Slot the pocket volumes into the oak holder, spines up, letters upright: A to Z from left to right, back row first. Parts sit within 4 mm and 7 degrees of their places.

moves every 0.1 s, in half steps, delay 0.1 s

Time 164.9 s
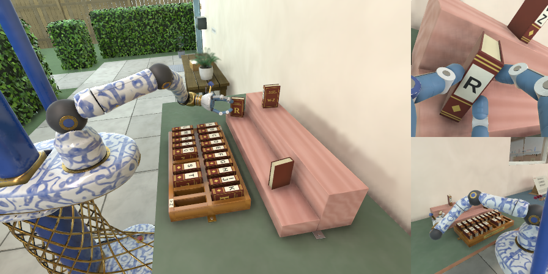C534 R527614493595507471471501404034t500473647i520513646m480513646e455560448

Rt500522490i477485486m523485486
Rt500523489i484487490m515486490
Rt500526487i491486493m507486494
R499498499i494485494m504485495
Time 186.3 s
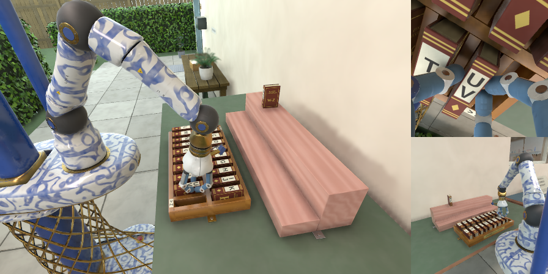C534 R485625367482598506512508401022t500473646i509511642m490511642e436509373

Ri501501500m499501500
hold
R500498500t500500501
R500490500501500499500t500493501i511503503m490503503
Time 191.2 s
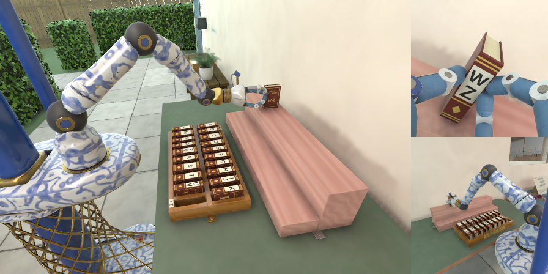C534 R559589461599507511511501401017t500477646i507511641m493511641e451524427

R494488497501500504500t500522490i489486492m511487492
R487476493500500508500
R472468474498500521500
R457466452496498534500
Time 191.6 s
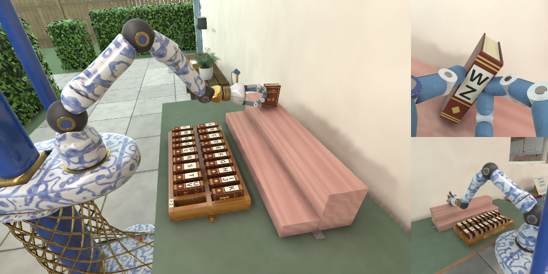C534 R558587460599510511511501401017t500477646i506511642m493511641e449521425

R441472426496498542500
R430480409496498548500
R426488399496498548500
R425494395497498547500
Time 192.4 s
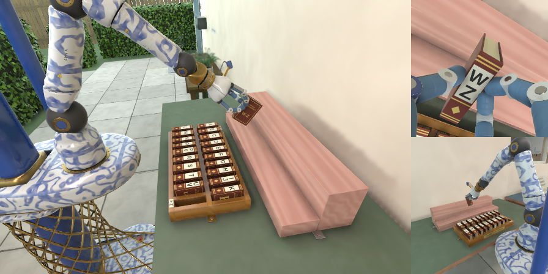C534 R527583419572569511513502401016t500477646i506511642m493511641e414492403

R428514389496498542500
R429518388497498541500
R431520389497498541500
R431522392496498542500
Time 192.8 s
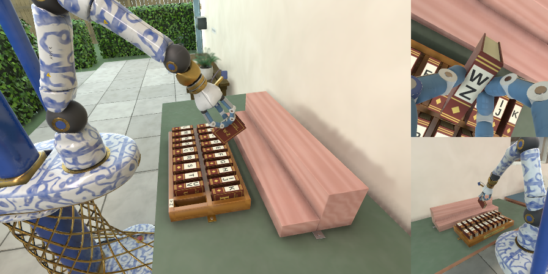C534 R512586398551585510513504401016t500477646i506511642m493511641e411491400

R432528393495500544500
R432536393495498544500
R436546398496498545500
R443556405496498545500e570532469
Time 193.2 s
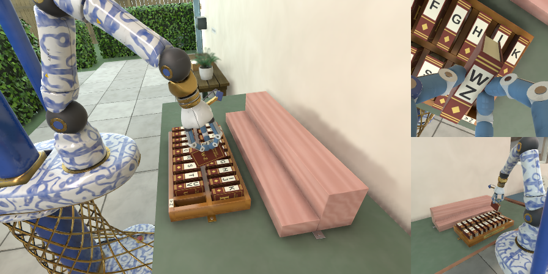C534 R496592374522597508513505401016t500477646i506511642m493511641e416493396

R457566428495498538500
R473570454496500528500
R486556477497500517500
R497536491
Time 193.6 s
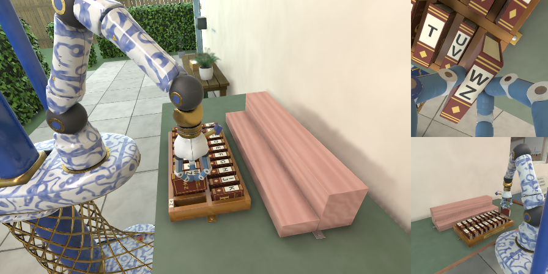C534 R486606359494600506513507401016t500477646i506511642m493511641e430500390

R499516499i490486490m510486491
hold
R500500500
hold
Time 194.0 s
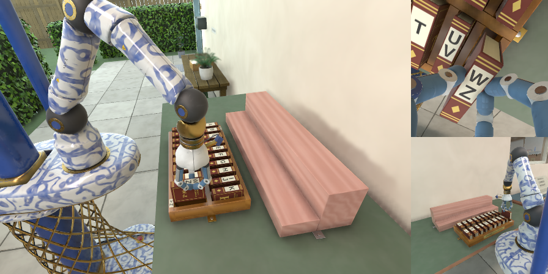C534 R485611357492600505512506401016t500477646i506511641m493511641e433502390

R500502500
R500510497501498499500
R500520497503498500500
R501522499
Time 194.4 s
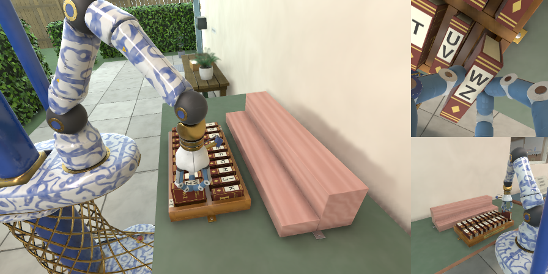C534 R485614357492599506513507401016t500477646i506511641m493511641e435503389

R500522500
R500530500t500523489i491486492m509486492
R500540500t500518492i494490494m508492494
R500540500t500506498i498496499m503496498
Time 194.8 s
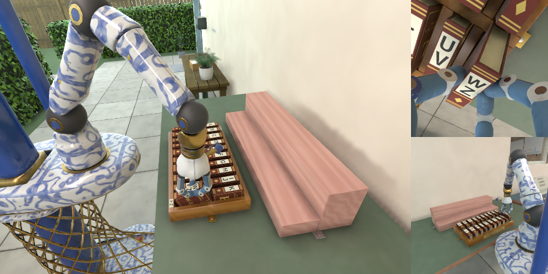C534 R485620357492599506514507401016t500477646i505511640m494511641e438506388

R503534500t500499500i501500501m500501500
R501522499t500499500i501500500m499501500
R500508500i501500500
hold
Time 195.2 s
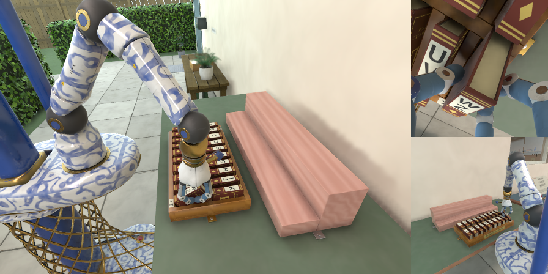C534 R485624357492599506513507401020t500474647i507512641m492512642e440508387

hold
hold
R500490500i511498505m489499505
R500478500t500509497i502493501m498493501
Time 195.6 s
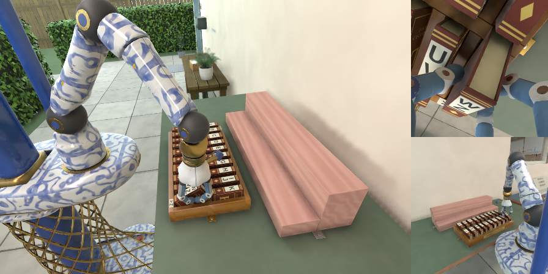C534 R485624357492599506513507401022t500474647i509512643m490512643e440507387

R500470500t500517493i490488494m510488494
R500464500t500522489i479486485m522486485
R500460500t500523489i483486487m517487487
R500462500t500524489i487485489m513486490
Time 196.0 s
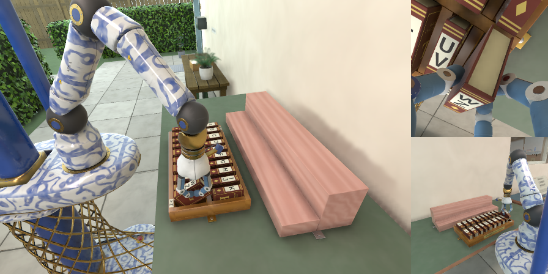C534 R485616357492599506513507401016t500476646i506510642m494510642e436504388

R501462499m512485490
R500464500
R500468500
R500474500t500523489i489484489m511485490
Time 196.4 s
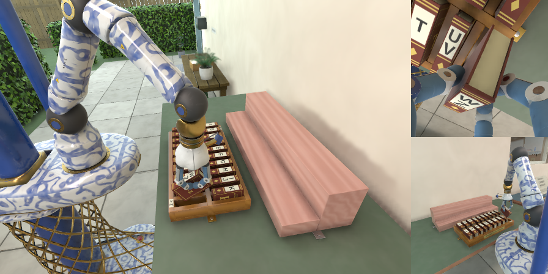C534 R485608357492599506513507401016t500476646i506510642m494510642e432502389

R500486500
hold
Rt500522490i490484490m510485491
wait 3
R501498499501498499500i490483490m509484491
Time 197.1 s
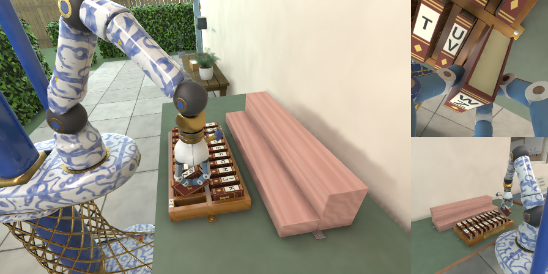C534 R485607357492599506513507401015t500475646i506510642m494510642e432501390

R501488499502498496500
R502480496503496492500
R509480486509490478500i491484491m508484492
R521488472517484465500
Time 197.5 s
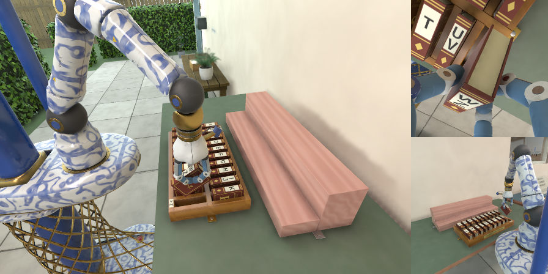C534 R487603356500600510518509402015t500475647i506509642m494509642e428499388

R534504454520478454500
R547522439523474445500i493484492m507484492
R553536428523474443500t500522490
R556546422523474443500m506485493
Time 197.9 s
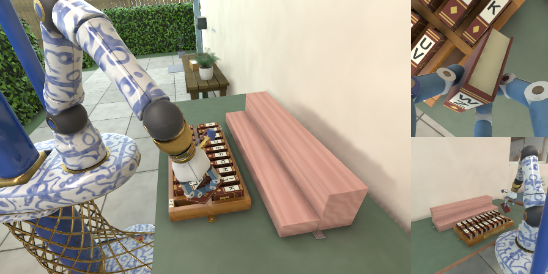C534 R497607344532590529541514410015t500475647i506509642m494509642e428504371

R556554425523474443500i494484492
R553560431523476443500i494484493
R541558445520480448500
R528552460515484458500
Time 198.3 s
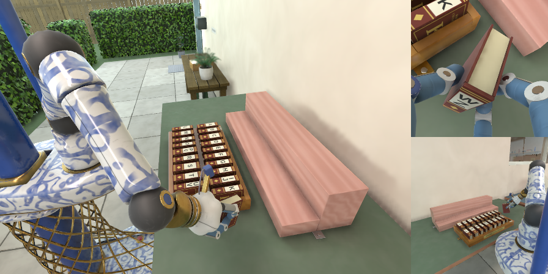C534 R509619330556566550561508421015t500475647i506509643m494509642e430525344

R515542478509490475500i495484493m505485494
R506532492505496487500
R501518499
Rt500521490i496484493m504485494
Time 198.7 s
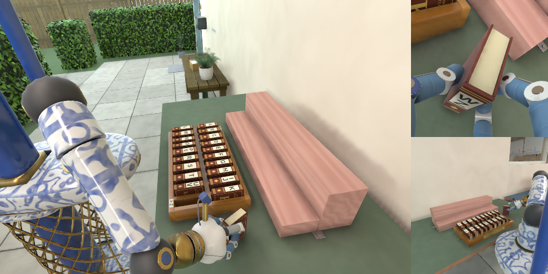C534 R511626327561556556566504425015t500475647i506509643m493509643e431536336

hold
hold
R500504500
R500508500500500497500
R500510500t500523490m504485494
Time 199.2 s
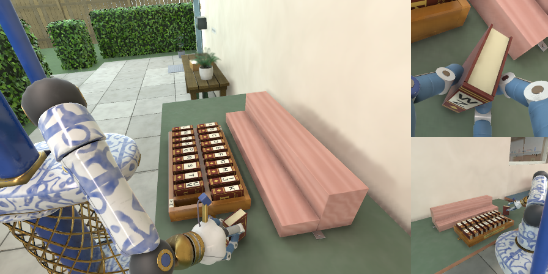C534 R511626327561556556566503425015t500474647i506508643m493508643e431537336

R500510500t500518493i494491495m505492496
R500506500t500506498i499496499m501496499
Rt500499500i501500500m499500500
Rt500499500i501500500m499500500
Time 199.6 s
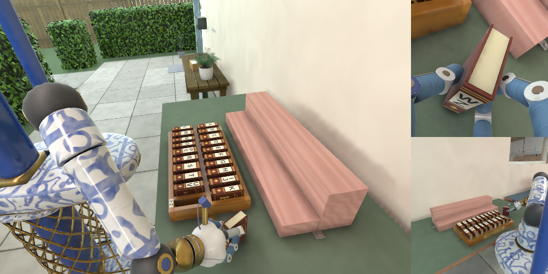C534 R511628327562555556566503425017t500474647i506509643m493509643e431538336

Rt500499500i502501500m498501500
Rt500498500i502501500m498501500
Rt500495499i508503501m492503501
Rt500493499i515505502m485505502
Rt500497500i515504503m486505503
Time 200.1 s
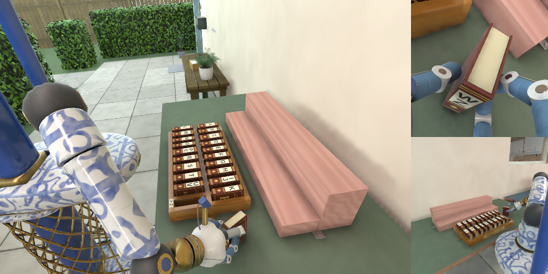C534 R511628327562556556566503425027t500468647i512511644m488511643e431538336

Rt500501500m490503502
Rt500504500i506502502m495501502
Ri503501501m497500501
hold
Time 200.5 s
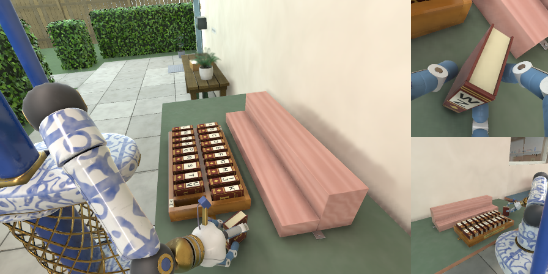C534 R511628327562556556566503425044t500469647i525515646m475515646e431538336

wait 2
R497498500
R493492496
R486482488501500499500
R470466477507498493500
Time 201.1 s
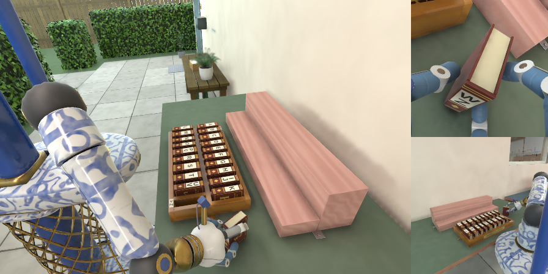C534 R510627327562555556566503425044t500470647i526515647m474515646e429537335

R456454468512498486500t500499500i502501500m498501500
R451458463525496471500
R454474463535494459500
R465498472537494457500
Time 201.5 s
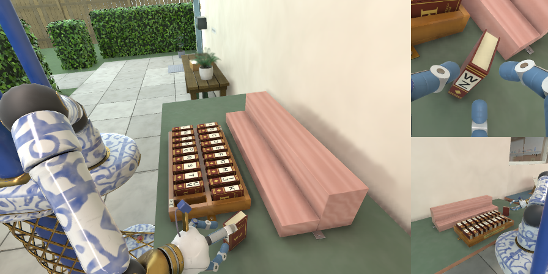C534 R501618320568537564568502427047t500469647i527516647m473516647e420543327

R481516488532496464500
R500520503520498475500
R511518509510500488500
R510510507504500496500
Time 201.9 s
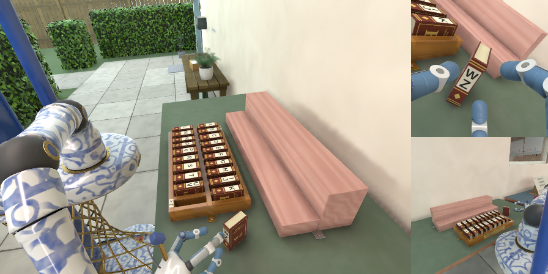C534 R498619318571510570570501429047t500469647i528516647m473516647e417558321

hold
hold
R511506509500504500500
R522514518500508500500
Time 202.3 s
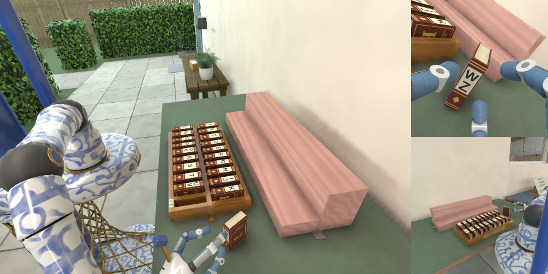C534 R499620319571507570570501429047t500469647i528516647m473516647e417560321

R530520523
R535522525t500503500i498498500m502499500
R528518521t500508500i493495500m507496500
R518510513t500512500i490494500m510494500
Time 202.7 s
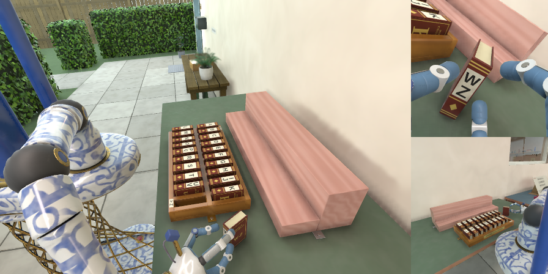C534 R506625324573507568568501427045t500470647i527515647m473515647e421563322

R508504506t500503500i497499500m503499500
Rt500506497i492495496m507495496
Rt500514493i484489491m516489491
Rt500521489i477485485m523485485
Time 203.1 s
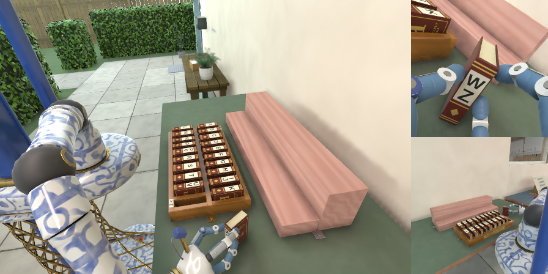C534 R508626325573507568568501427032t500476647i520513646m480513646e422563323

Ri483486489m518486489
Rt500524488i489485492m510485492
R499498499t500523489i495485495m504485496
R496490498500500503500t500522490i496484495m503484496
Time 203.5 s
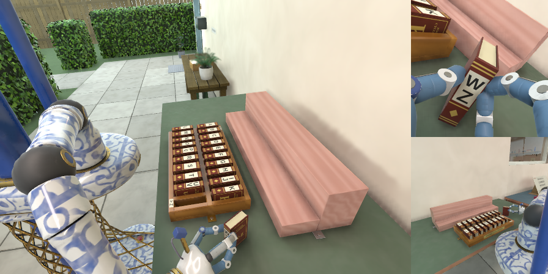C534 R507626325573507568568501426017t500477646i507511641m493511641e422563323

R493478498497498508500
R489464503490494518500t500523489i497483494m502483495
R486456511484490529500
R481452524478488543500t500524488i499483494m501483495
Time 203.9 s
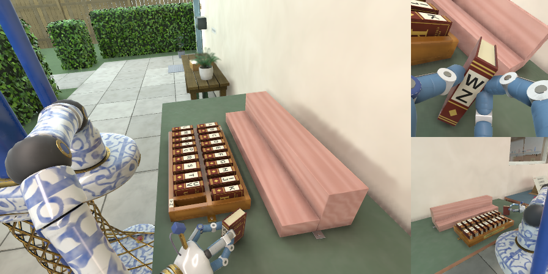C534 R505621325570518569569504428016t500476646i507510642m493510642e422550326

R476452536470488550500
R472456549466492554500i500482495m499483496
R470460556462498556500
R470464561459508555500i502482496m498482496
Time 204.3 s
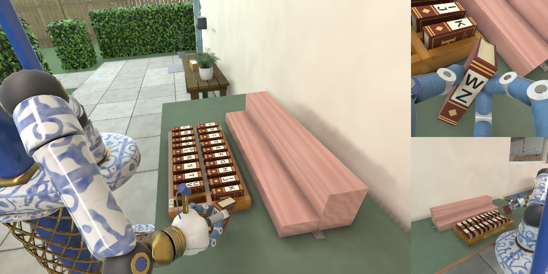C534 R499612334552557564570515430017t500475646i508509642m493509642e426521344

R470470564459516555500
R471476563460524554500t500525487m497482496
R474482563463530554500
R477488560465536556500
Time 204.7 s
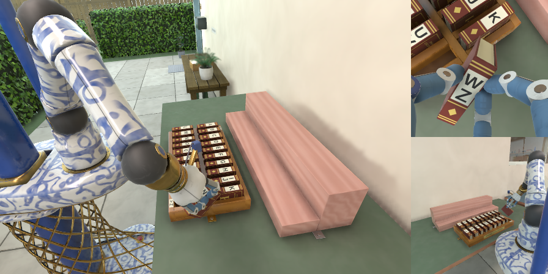C534 R492607346530589535551516416017t500475646i508509642m492509642e425502372

R480496555466540554500t500524489i488489490m512489490
R485508542473538547500
R491516528479532539500
R495522515488522525500
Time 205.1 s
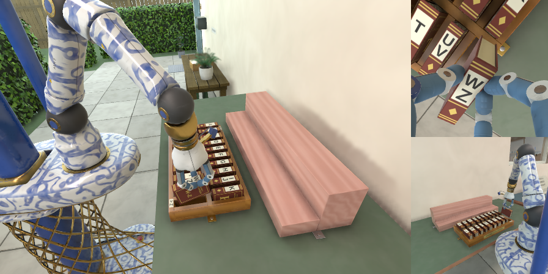C534 R488607355504599511523510403016t500476646i506510642m493510642e428500385

R498522510494510511500
R498514504498502504500
hold
hold
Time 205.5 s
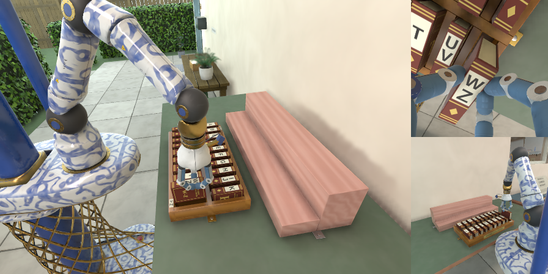C534 R487611358493600506512506401016t500476646i506511642m494510642e434502388

hold
R501508499500500503500
R503520497501500507500
R501522499
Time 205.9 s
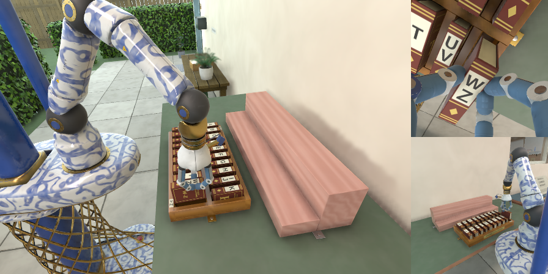C534 R487612357492600506512507401016t500476646i506511642m494510642e434503388

R500522500
R497530500
R500540500t500522490
R501536499t500517493i495491495m505491495
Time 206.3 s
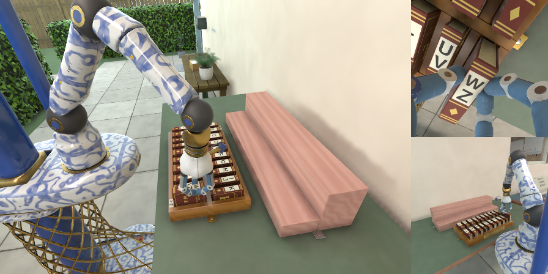C534 R487618357490599506512507401016t500476646i506511642m494511642e438506387

R500526500t500507497i505497501m495497501
R500514500t500501500i513501505m487501505
Rt500500501i515502505m485501505
Rt500501500i513503504m487503504
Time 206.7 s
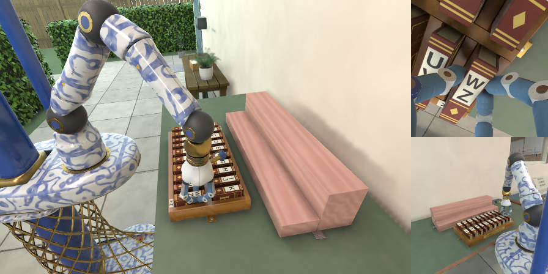C534 R487624357490599506512507401021t500475647i510511643m490512643e441509386

Ri510501502m491501502
Rt500500499m492501501
Rt500497499i503501500m497501500
R499498499i500501499m500501499
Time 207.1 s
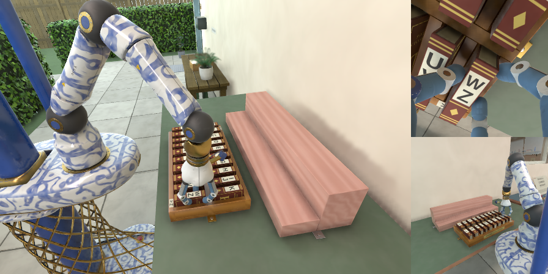C534 R487624357490599506512507401038t500475647i524513647m476513647e441509386

Rm502500499
hold
hold
R500496500
R500488500
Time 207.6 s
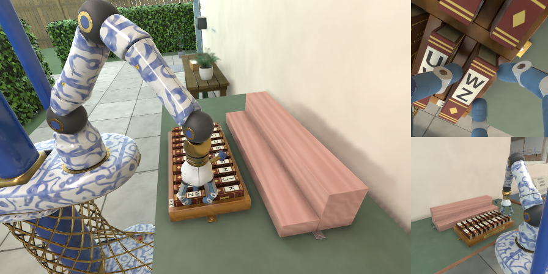C534 R487624357490599506512507401040t500472646i524514646m476514646e441508386

R500476500t500496500i503502500m497502500
R500454500t500491500i508504500m492505500
R501432501t500487500i511506500m489507500
R504412502m491505500
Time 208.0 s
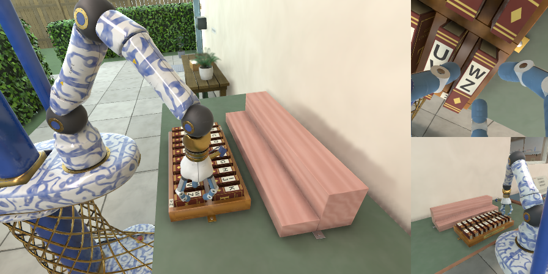C534 R487616357490599506512507401052t500466646i529517646m471517647e436504388

R508400500i505503500
R508408500
R508424500
R507448502
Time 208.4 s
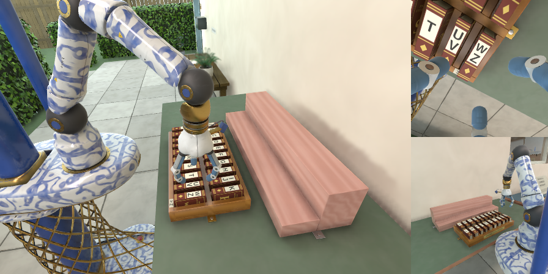C534 R488596357491599506512507401067t500458646i536520646m464521647e429500390

R504470502
R503486500
R501496499
hold
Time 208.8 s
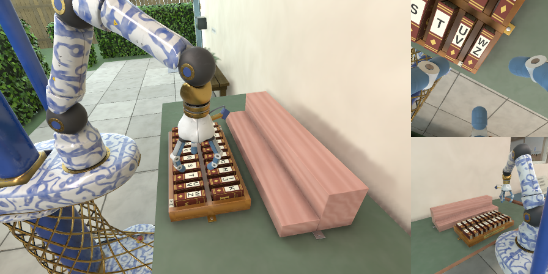C534 R489590357490599506512507401067t500458646i536521646m464521647e428499390

hold
hold
hold
hold
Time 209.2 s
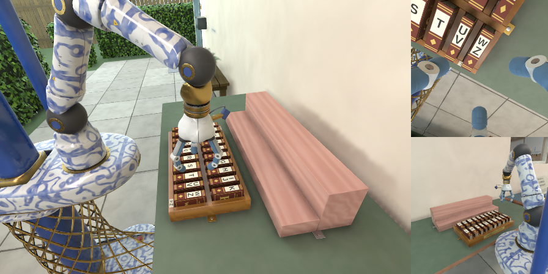C534 R489590357490599506512507401067t500458646i536521646m464521647e429499390

hold
hold
hold
hold
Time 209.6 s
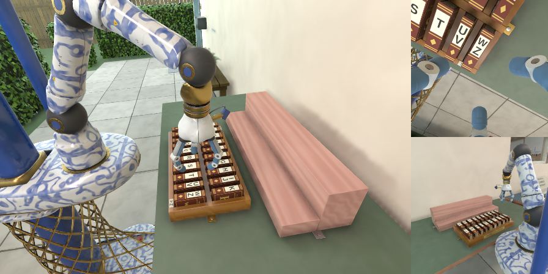C534 R489590357490599506512507401067t500458646i536521646m464521647e429499390

done
